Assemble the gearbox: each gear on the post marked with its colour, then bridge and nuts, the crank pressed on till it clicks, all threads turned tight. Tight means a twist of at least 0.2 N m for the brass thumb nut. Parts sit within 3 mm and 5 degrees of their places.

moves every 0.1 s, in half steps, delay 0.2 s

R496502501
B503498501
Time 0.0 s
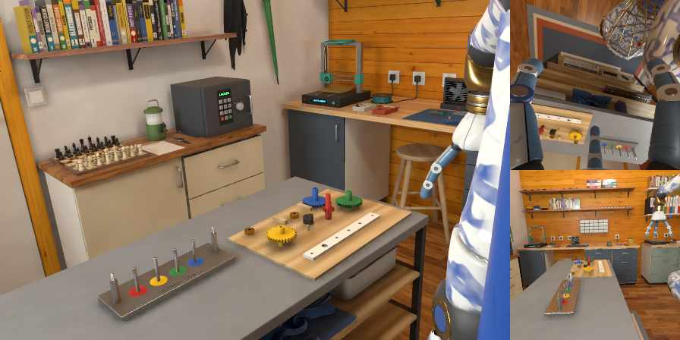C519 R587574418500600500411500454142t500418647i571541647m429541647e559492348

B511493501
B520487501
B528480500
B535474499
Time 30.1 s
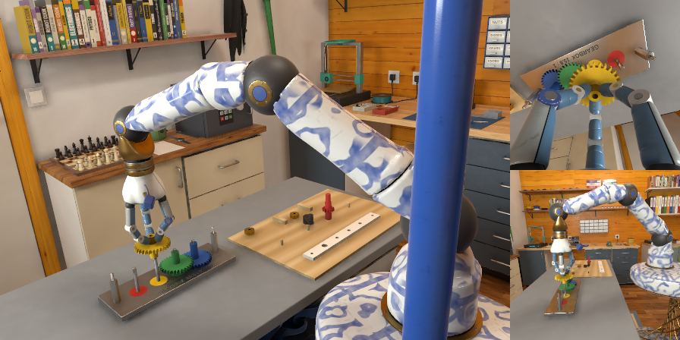C519 R436605467501600501401501516012t500486646i513507646m489507646e503524433

Ri490495495
R497502505
R497502505502500499500
R497506505
R497510503502500499500
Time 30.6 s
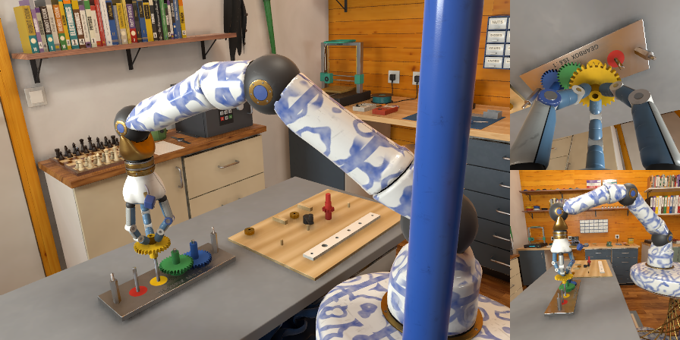C519 R436605468500600501401500516013t500486646i513508646m489507646e503524433

R497512503
R497510503
R497510503
R497512503
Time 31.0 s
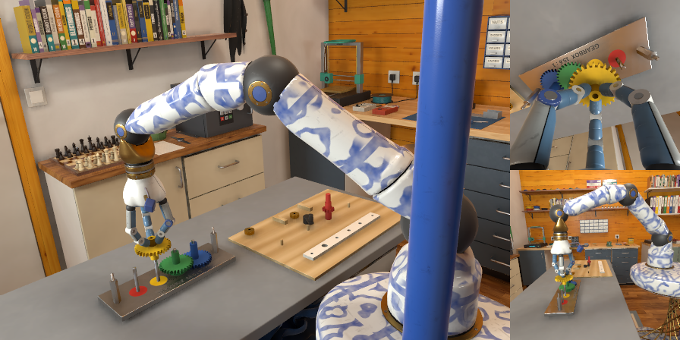C519 R436607468501600502401500516013t500486646i513508646m489507646e502524433

hold
hold
hold
R497524503
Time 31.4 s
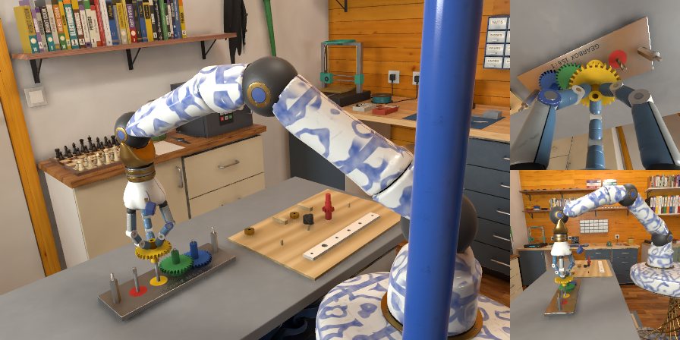C519 R436608468501600502401500516013t500486646i513508646m489507646e502525433

R497548503
R497556503
R499548503500498500500t501510495i489495495m512491492
R499532503500484500500t501511494i488494494m514490491
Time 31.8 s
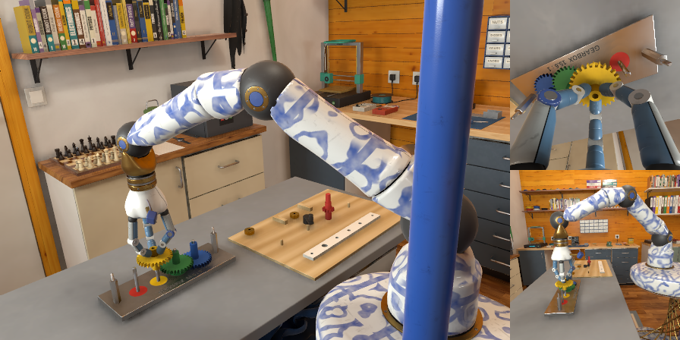C519 R436615468501600502401501516013t500486646i513508646m489507646e501526433

R497516503500470500500t501509496i490496496m512492493
R497506503500464500500t501509496
R497504503500462500500t501509496i489495495m513492492
R497506503500466500500t501511495i488494494m514491491
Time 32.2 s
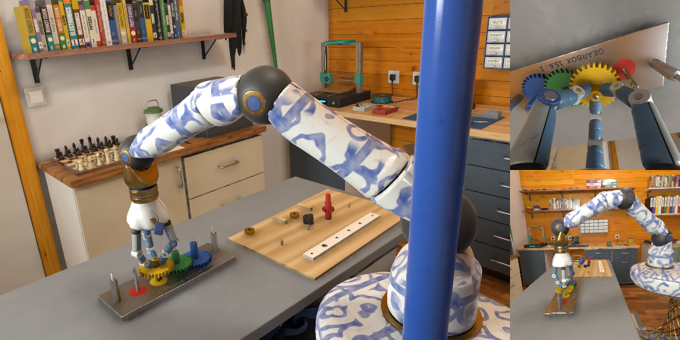C519 R436620468501600502400501501013t500486646i513508646m489507646e500528435

R496508501500472500500t501509496i490495495m511492493
R499508503500484500500t500503499i497498499m504497498
R499506503500494500500t500499500i501500500m499500500
Rt500499500i501501500m499501500
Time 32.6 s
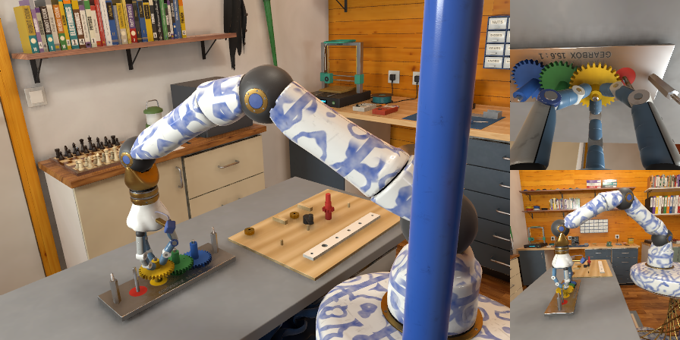C519 R436621468500600503403501477013t500486646i513508646m489507646e501528437

Rt500498500i502501500m499501500
Rt500497500i502501500m499501500
Rt500494500i505503500m494503500
Rt500494500m493503500
hold
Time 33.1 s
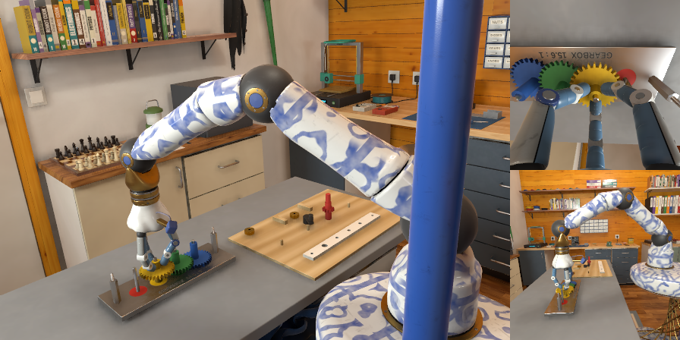C519 R436621468500600503403501476018t500483647i515509647m487509647e501528437

Ri502500500
R497498503t500501500i500499500m500499500
R500482506i499499500m501499500
R507464510
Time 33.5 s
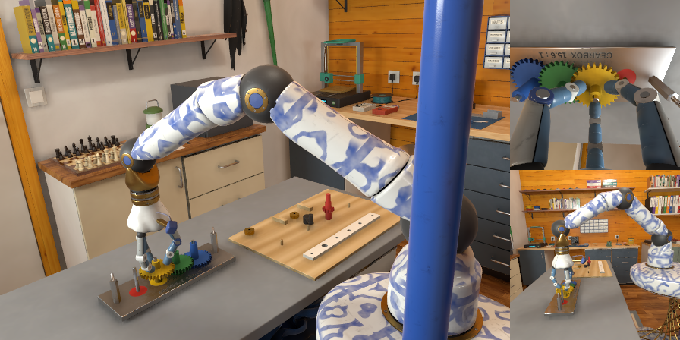C519 R436621468500600503403501476030t500477647i519512647m480512647e501528437

R528454523500498500500
R551452536
R568464550499498498500e558436490
R576478555499496498500e558442492
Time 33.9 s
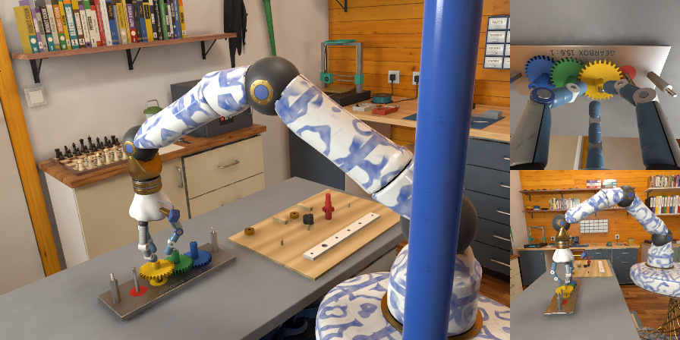C519 R439614470500600503403501476027t500479647i519511647m481511647e504524437

R579492557e560448496
R584498559499498498500e561454500
R586500559497496499500e558458498
R584502559
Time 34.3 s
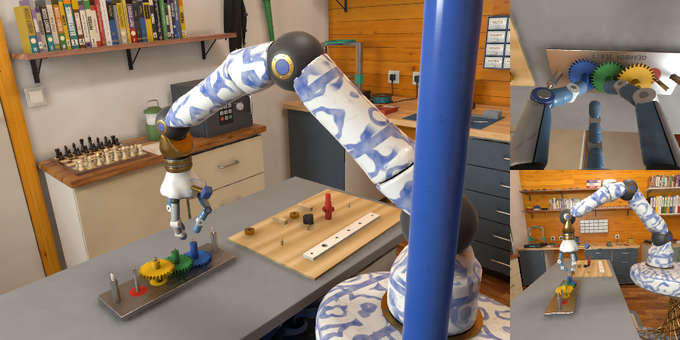C519 R456608481500600503404501474027t500479647i519511647m481511647e514515439

R584502559499498498500
R586502561499498498500
R586502561500496500500
R586502561
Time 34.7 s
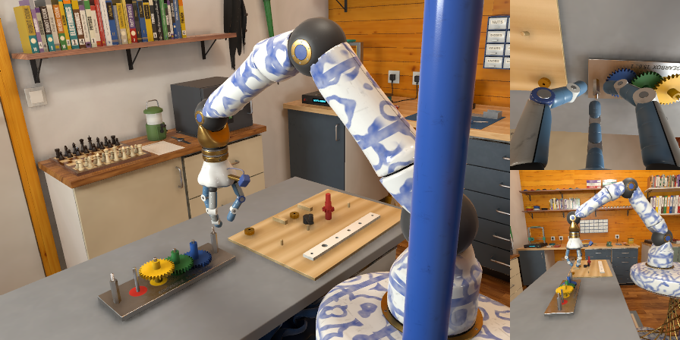C519 R475608493500600502404500472027t500479647i519511647m481511647e523511443

R586502561499498498500
R586502561499498498500
R586502561499496498500
R586502561
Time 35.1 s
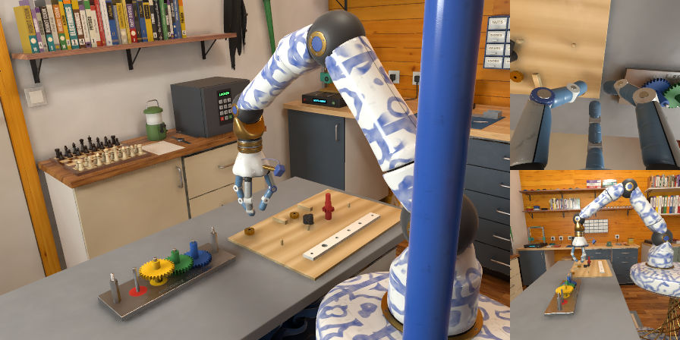C519 R495608505500600501405500469027t500479647i519511647m481511647e532509448

R586504561502498499500
R586504561502498499500
R586502561499496498500
R586502561
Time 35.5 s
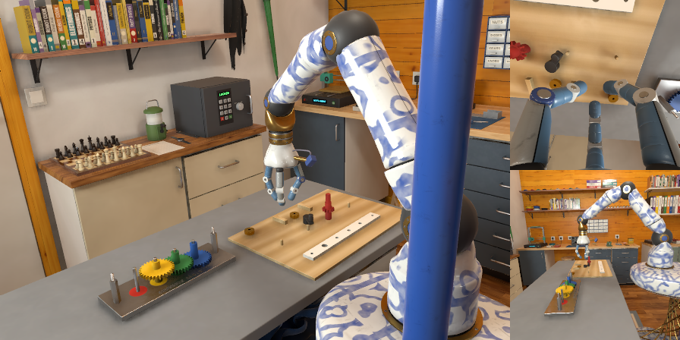C519 R514608517500600501406500467027t500479647i519511647m481511647e539510454

R586502561500498500500e536496507
R583504557500498500500
R565512546
R544520534502498499500
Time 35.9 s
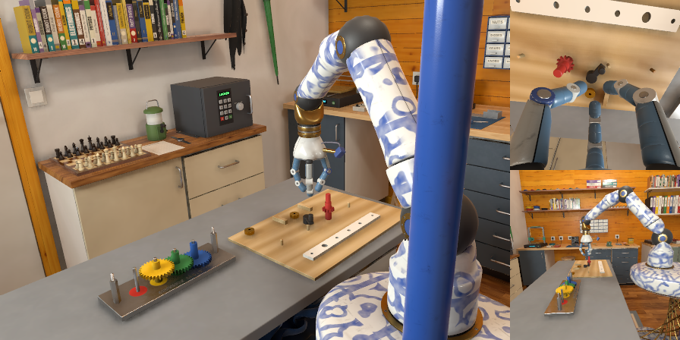C519 R533608529500600500406500465027t500479647i519511647m481511647e546513461

R521516519
hold
hold
hold
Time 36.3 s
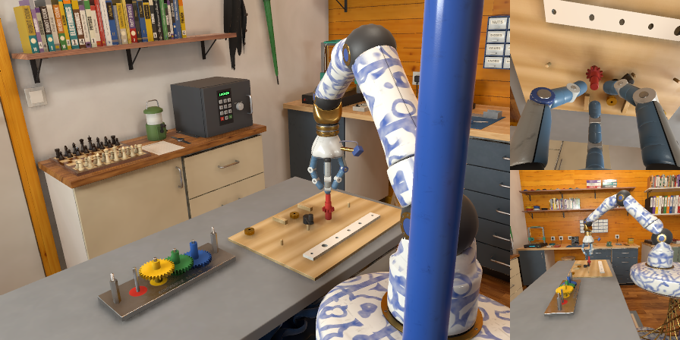C519 R544611536500600500407500464027t500479647i518511647m481511647e550516466

R499502504
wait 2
R500502506
hold
R499502504
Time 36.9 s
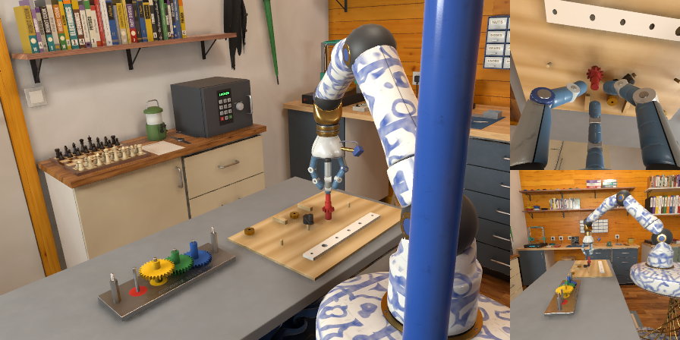C519 R544611536500600501407500464027t500479647i518511647m481511647e549516466

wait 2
R499514503497500499500
R499526503497502499500
R499530503
R499526503t500503500i498499500m503498500
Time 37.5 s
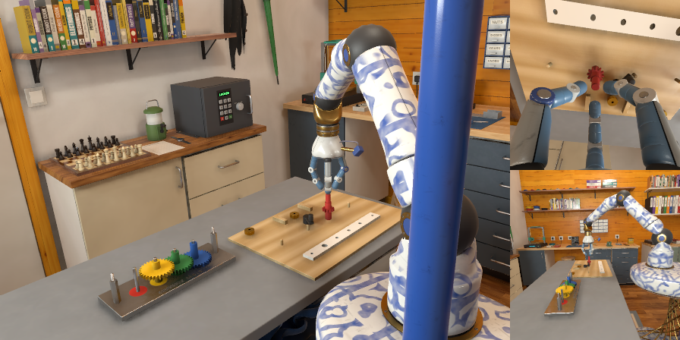C519 R544611536500600500407500464027t500479647i518511647m481511647e549517467

R499524504t500505500i496497500m505497500
R499522504t500505500
R499516504t500505500i496497500m505497500
Rt500505500i495498500m505497500
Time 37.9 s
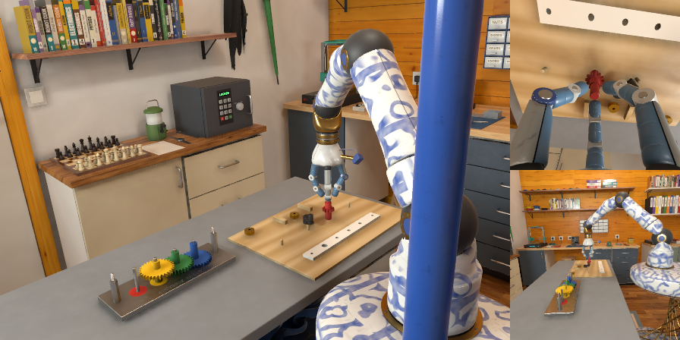C519 R544617536501600500406500465023t500481647i517510647m483509647e549519468

Rt500505500i495498500m505497500
Rt500505500i495498500m506497500
R499498504t500503498i496498497m505497497
R497478503t500507496i490494494m511494493
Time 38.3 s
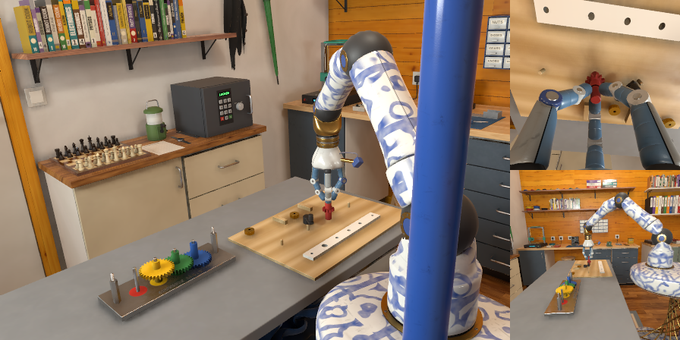C519 R544618536501600500406500465012t500487647i513507647m488507648e549519469

R494454502t500512493i484490489m517490488
R483436493500502500500t500513493
R465430482
R444442468498502501500
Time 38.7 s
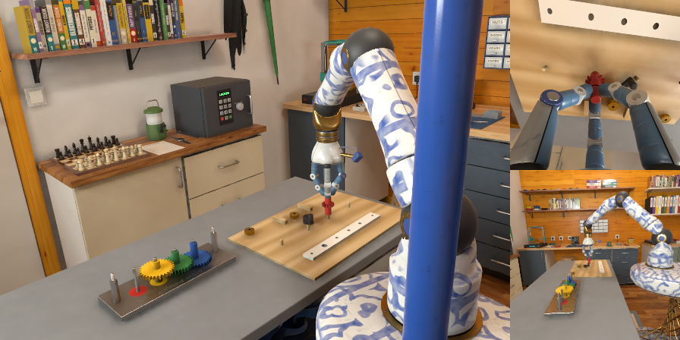C519 R544613536501600500406501465009t500488646i511507646m490506647e549517467

R427460456
R417476449497502499500
R413488446
R411496444498502501500
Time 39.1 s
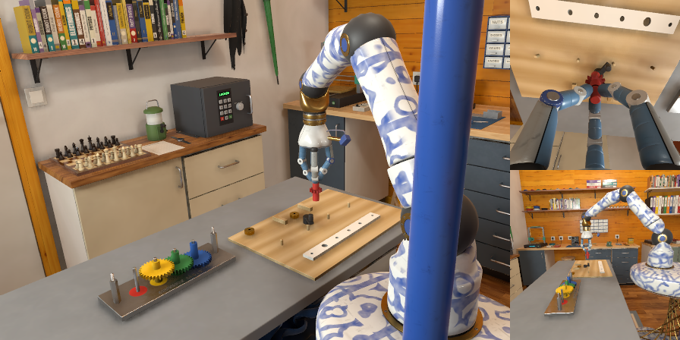C519 R533600529500600500406500466008t500488646i511507646m490505647e546511458

R407498444498504501500
R406502442
R408502441500502500500e480476445
R408502441500502500500
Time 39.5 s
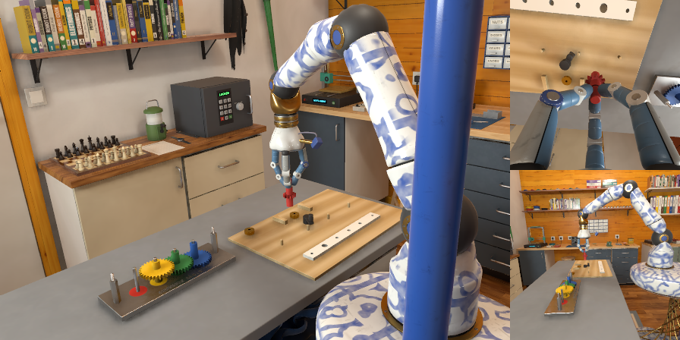C519 R513598516501600500405501468008t500488646i511507646m490505647e541507451

R406502442498502501500
R406504442498502501500
R408502443
R408502441498502501500
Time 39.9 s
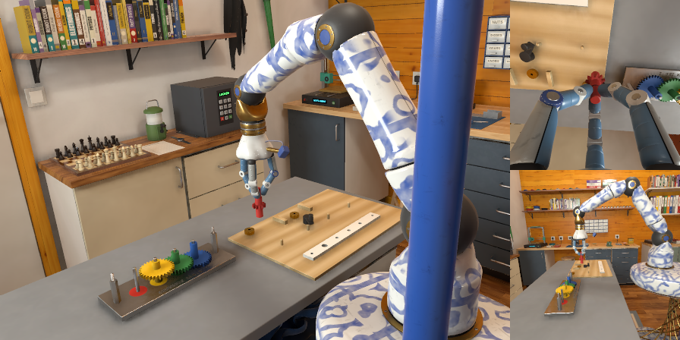C519 R493598503501600500405501470008t500488646i511507646m490505647e533507445

R408502443498504501500
R407502444
R406502442501502502500
R408504441501502502500
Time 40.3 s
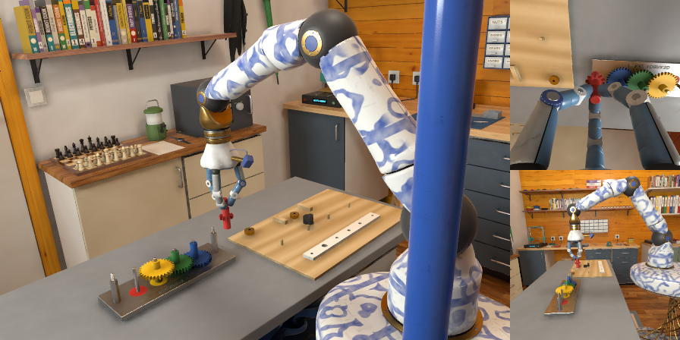C519 R473598490502600499404501472008t500488646i511507646m490505647e525509442

R406502442
R406502442498502501500
R406504442498504501500
R408504443i486490491m516492490
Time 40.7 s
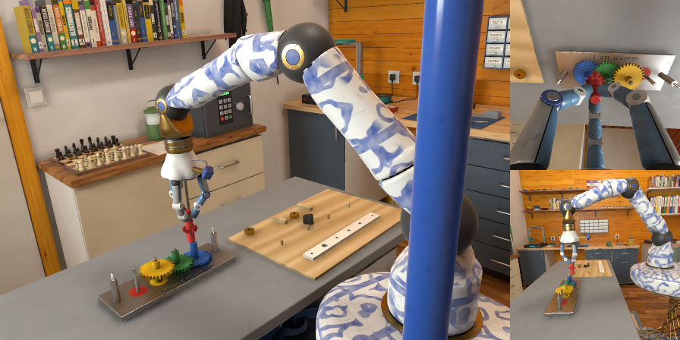C519 R453598476501600500404501473008t500488646i511507646m490505647e516514438

R411504444501502502500
R427512456
R449520470
R473514488
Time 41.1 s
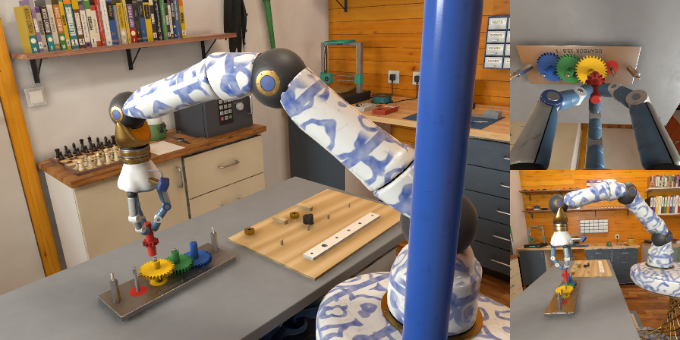C519 R434598463501600500403501476008t500488646i511506646m490506646e504523435

R489506497
hold
hold
hold
